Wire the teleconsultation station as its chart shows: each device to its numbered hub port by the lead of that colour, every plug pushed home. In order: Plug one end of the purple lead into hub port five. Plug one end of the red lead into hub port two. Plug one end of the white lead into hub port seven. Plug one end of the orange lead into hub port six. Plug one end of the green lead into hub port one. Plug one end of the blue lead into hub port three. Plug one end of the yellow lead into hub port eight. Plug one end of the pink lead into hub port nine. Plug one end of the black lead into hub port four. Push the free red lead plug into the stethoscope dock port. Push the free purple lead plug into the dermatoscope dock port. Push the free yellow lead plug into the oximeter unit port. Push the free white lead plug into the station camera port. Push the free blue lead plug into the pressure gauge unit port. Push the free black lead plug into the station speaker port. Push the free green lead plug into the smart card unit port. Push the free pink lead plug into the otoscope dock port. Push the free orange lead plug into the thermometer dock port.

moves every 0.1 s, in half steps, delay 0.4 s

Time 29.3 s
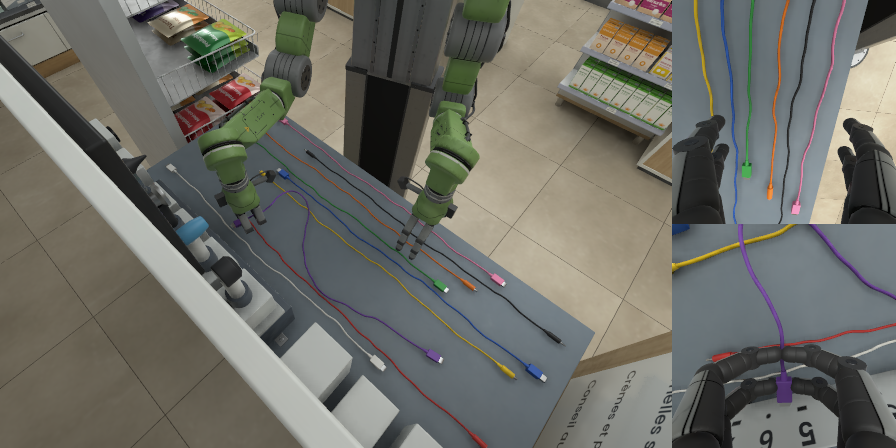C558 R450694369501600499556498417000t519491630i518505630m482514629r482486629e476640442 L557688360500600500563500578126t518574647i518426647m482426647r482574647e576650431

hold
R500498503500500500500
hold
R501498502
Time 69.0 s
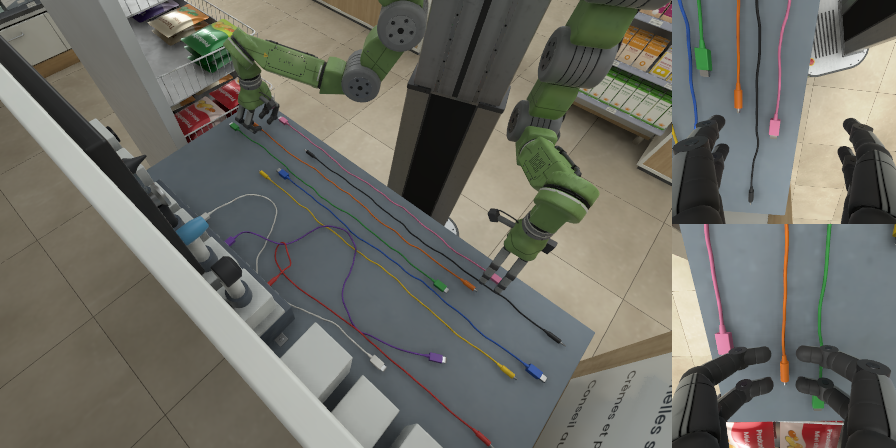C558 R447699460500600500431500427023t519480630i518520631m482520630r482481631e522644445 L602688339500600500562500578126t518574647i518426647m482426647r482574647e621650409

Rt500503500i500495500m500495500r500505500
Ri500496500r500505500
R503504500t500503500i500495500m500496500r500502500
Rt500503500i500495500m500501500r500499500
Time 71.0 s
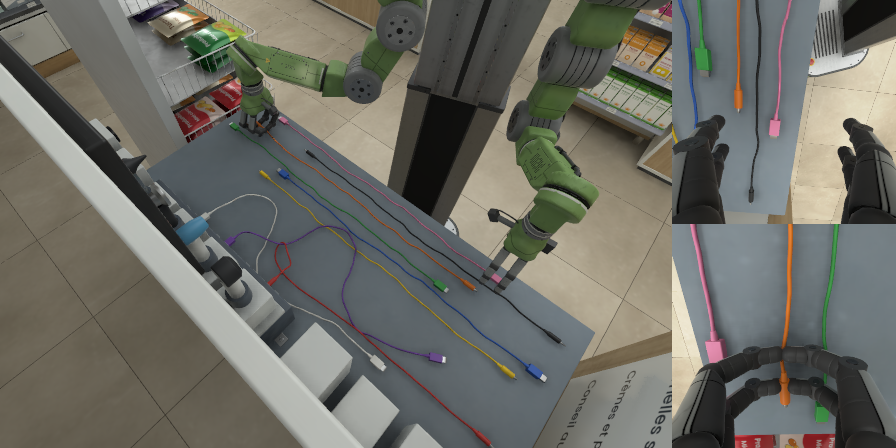C558 R447701460500600500431500427000t519493630i518505630m482510629r482490629e523645445 L602688339500600500562500578126t518574647i518426647m482426647r482574647e621650409

R470470432500462500500r500527480
R472488422497462500500
R478498417497462500500
R483498416498464501500
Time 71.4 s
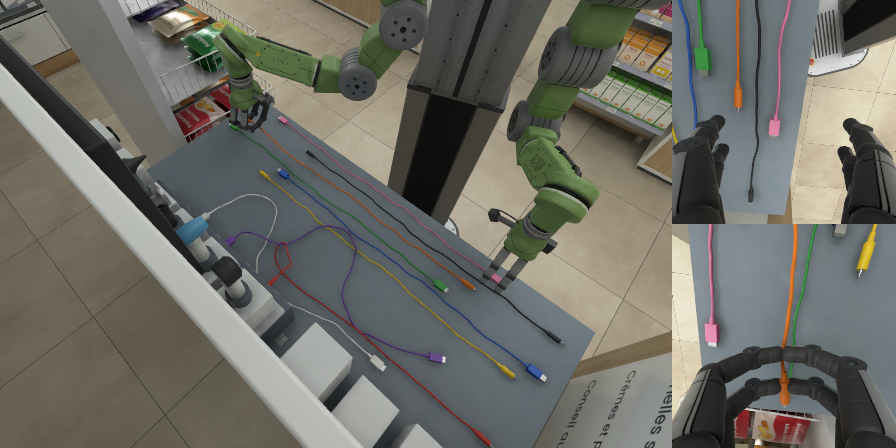C558 R442690451500600501447500415000t519493630i518505630m482510629r482490629e519642445 L602688339500600500562500578126t518574647i518426647m482426647r482574647e621650409

R488498416500464500500
R493498415500464500500
R497496414497462500500t500519484i500471474
R504500414497462500500
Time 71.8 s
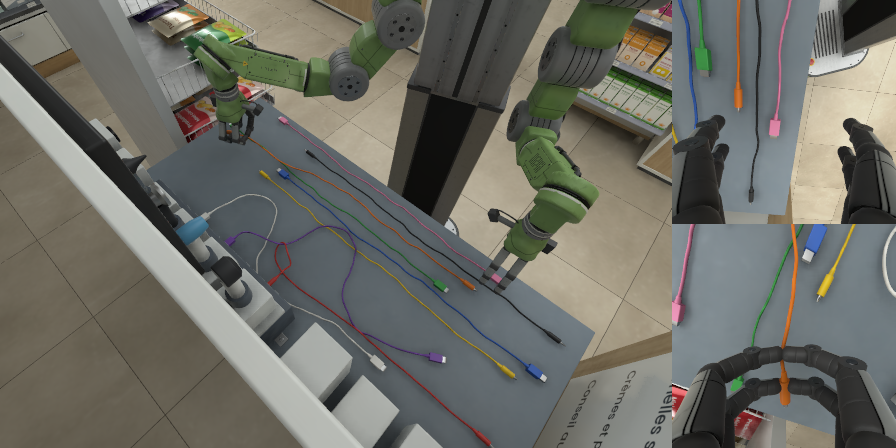C558 R437688434500600500472500404000t519493630i518505630m482510629r482490629e512641442 L602688339500600500562500578126t518574647i518426647m482426647r482574647e621650409

R507498414498464501500
R511498416498464501500
R514498416497464500500
R517498416497464500500
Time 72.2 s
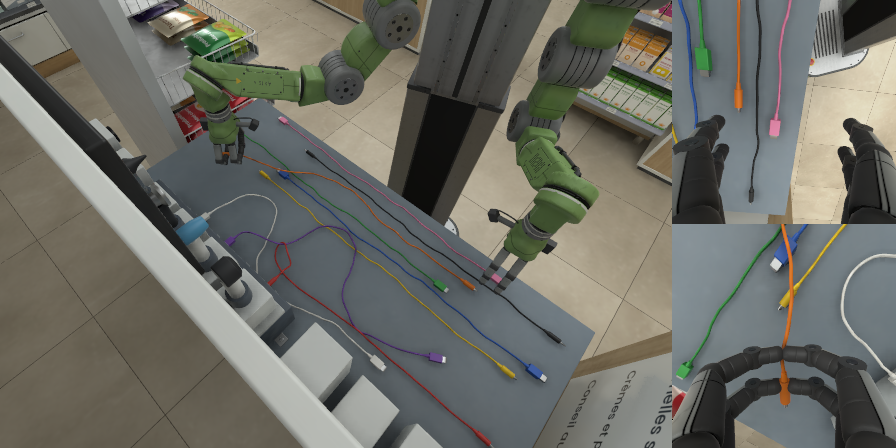C558 R435688415500600501499501400000t519493630i518506631m482510629r482490629e508639438 L602688339500600500562500578126t518574647i518426647m482426647r482574647e621650409

R520504417497464500500
R521512421498462501500
R515524430498462501500
R507532442498464501500
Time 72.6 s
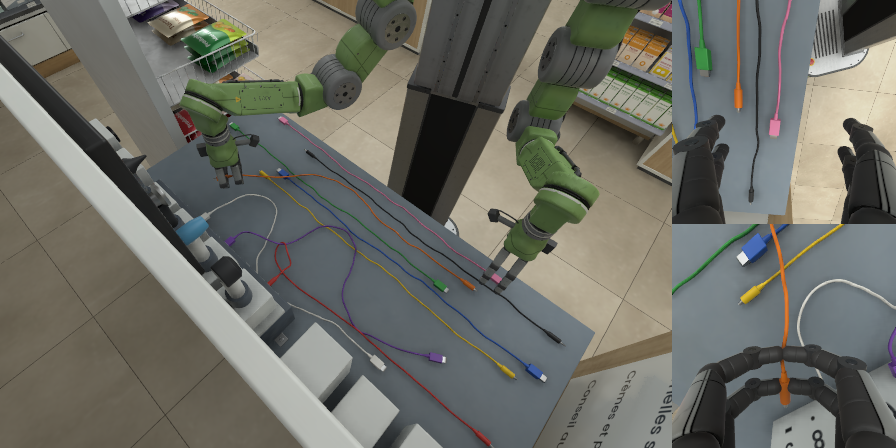C558 R437688397500600500526500403000t519493630i518505631m482510629r482490629e505638432 L602688339500600500562500578126t518574647i518426647m482426647r482574647e621650409

R494534458497464500500
R483532470497464500500
R479526481498470501500
R484518487498478501500
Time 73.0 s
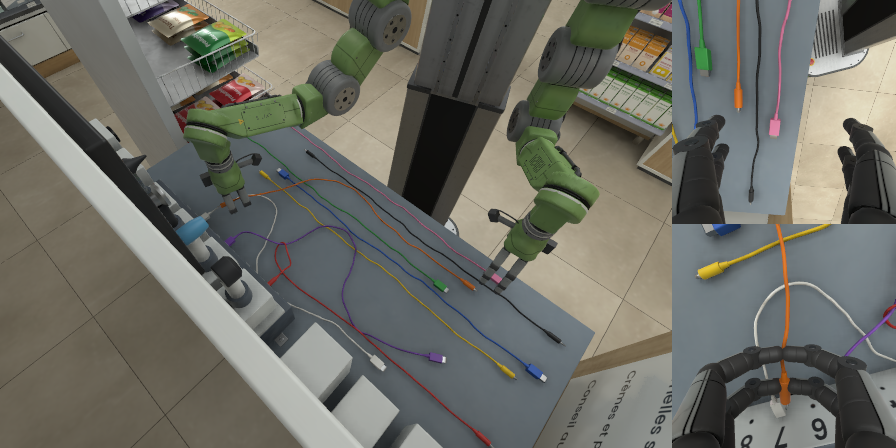C558 R441692381500600500551500414000t519493630i518505631m482510629r482490629e503637426 L602688339500600500562500578126t518574647i518426647m482426647r482574647e621650409

R493510495498488501500
hold
hold
hold
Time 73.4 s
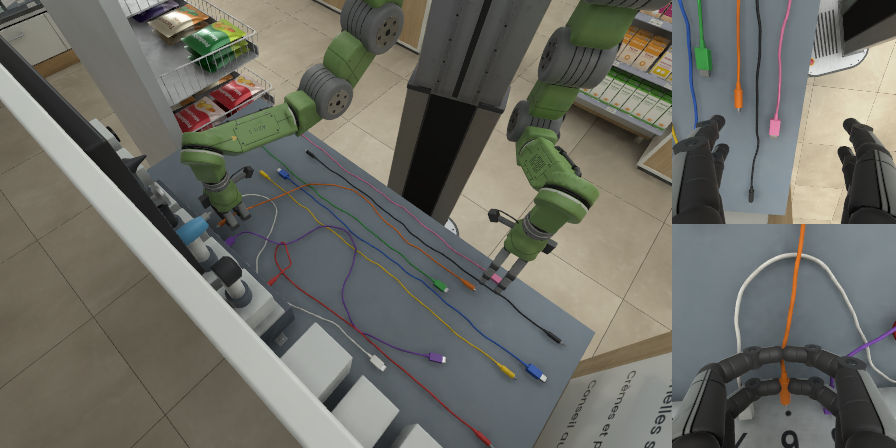C558 R437698374500600500570500429000t519493630i518505631m482510629r482490629e499636421 L602688339500600500562500578126t518574647i518426647m482426647r482574647e621650410

R501498502
hold
hold
hold
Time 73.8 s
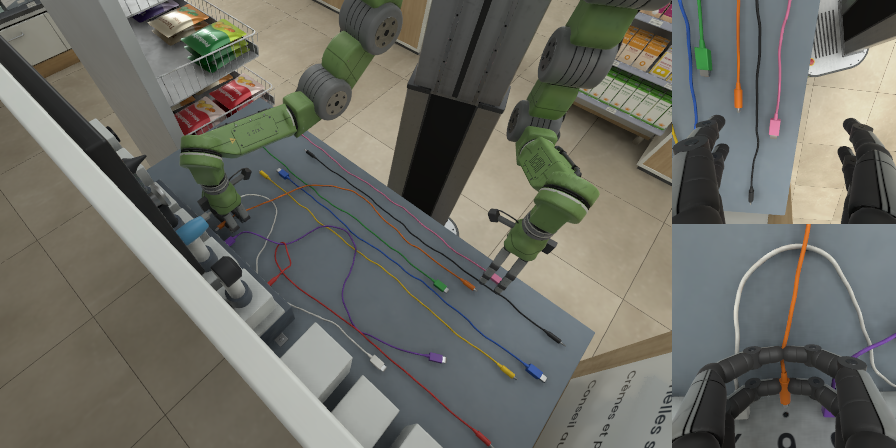C558 R437699374500600500572500431000t519493630i518505631m482510629r482490629e498636421 L602688339500600500562500578126t518574647i518426647m482426647r482574647e621650410

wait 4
R503498500
hold
hold
hold
R496498495
R491498489
R491498489
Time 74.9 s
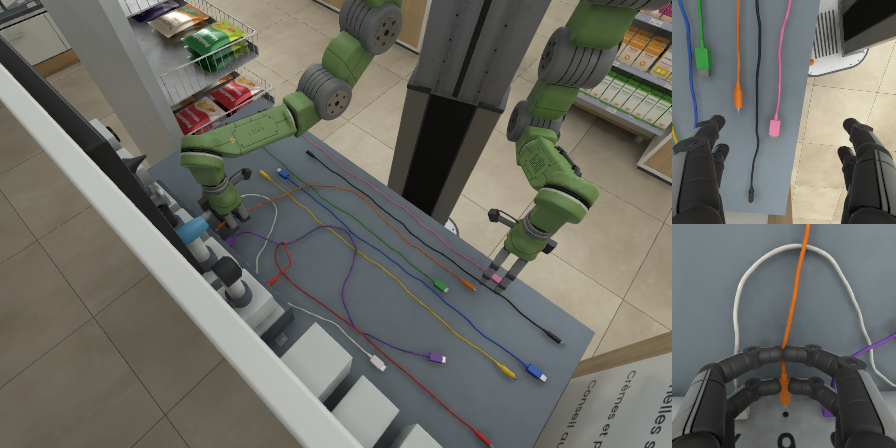C558 R437699374500600500572500431000t519493630i518505631m482510629r482490629e498636421 L602688339500600500562500578126t518574647i518426647m482426647r482574647e621650410

R492498491
R495498494
R496496495
R497496497500500500500
hold
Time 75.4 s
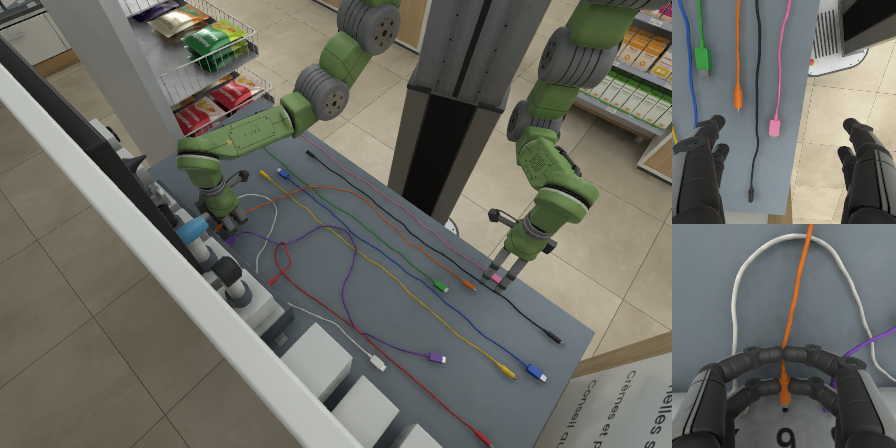C558 R435699372500600500572500431000t519493630i518505631m482510629r482490629e497635419 L602688339500600500562500578126t518574647i518426647m482426647r482574647e621650410

hold
R496496495
R494494492
R491494489
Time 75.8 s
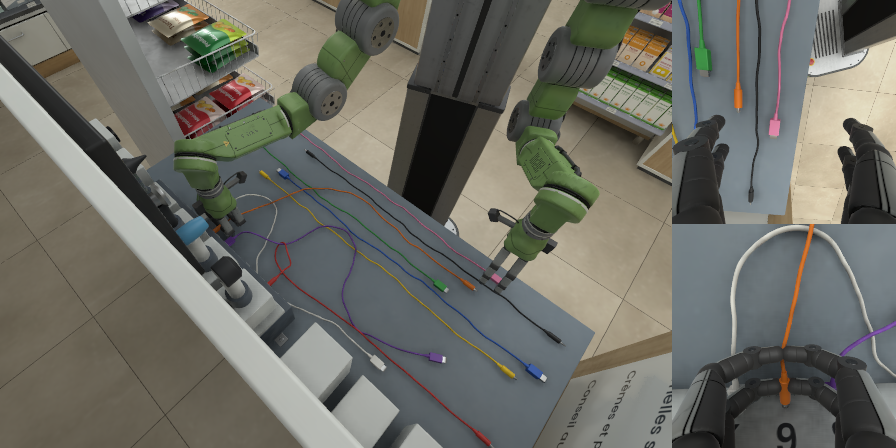C558 R434699371500600500572500431000t519493630i518505631m482510629r482490629e495634418 L602688339500600500562500578126t518574647i518426647m482426647r482574647e621650410

R490494488
R489492486
R487492487
hold
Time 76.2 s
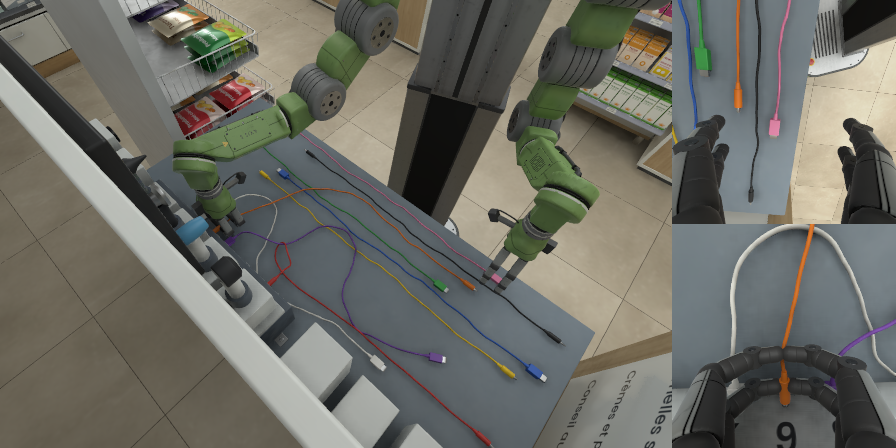C558 R434699371501600500572500431000t519493630i518505631m482510629r482490629e495634418 L602688339500600500562500578126t518574647i518426647m482426647r482574647e621650409

hold
hold
hold
R499494498
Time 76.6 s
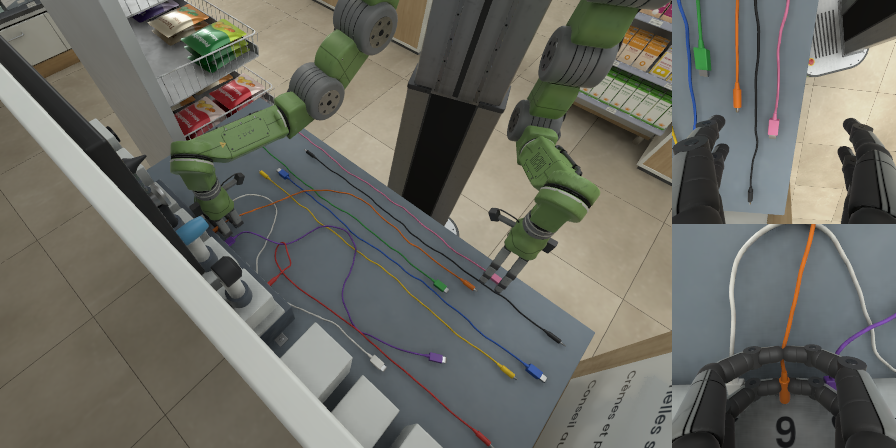C558 R433699370501600500572500431000t519493630i518505631m482510629r482490629e493633416 L603688339500600500562500578126t518574647i518426647m482426647r482574647e621650409

R505496503
R507496505m500474480
hold
R505496503
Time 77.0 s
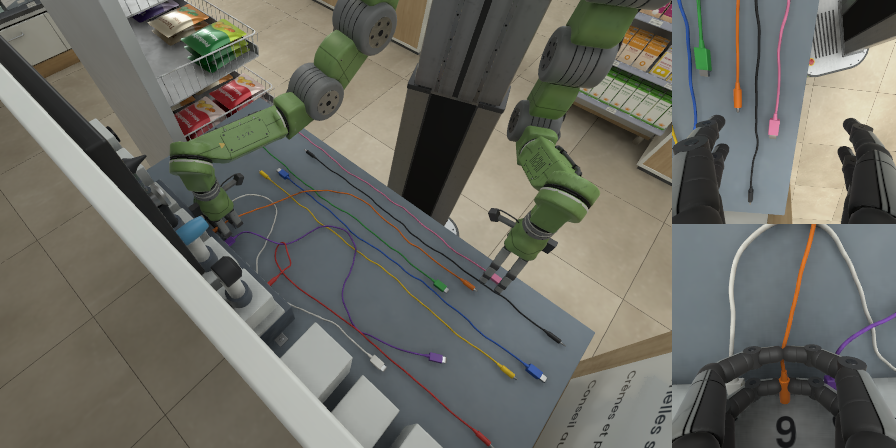C558 R433699370501600500572500431000t519493630i518505631m482510629r482490629e493633416 L603688339500600500562500578126t518574647i518426647m482426647r482574647e621650409

hold
Rt500519485i500472475
R504498502t500513490i500479483m500480487r500520487
R503498500t500501496i500496494m500494496r500506496
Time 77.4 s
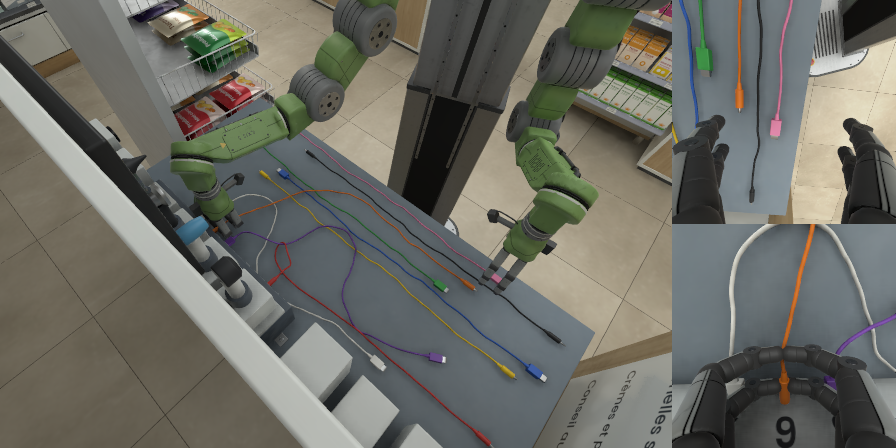C558 R433699370500600500572500431000t519493630i518505631m482510629r482490629e495634417 L602688338500600500562500578126t518574647i518426647m482426647r482574647e621650409

Rt500492500i500509499m500504501r500496501
Rt500491501i500511500m500506502r500494502
Rt500491502i500512501m500506502r500494501
Rt500496501i500506501m500504501
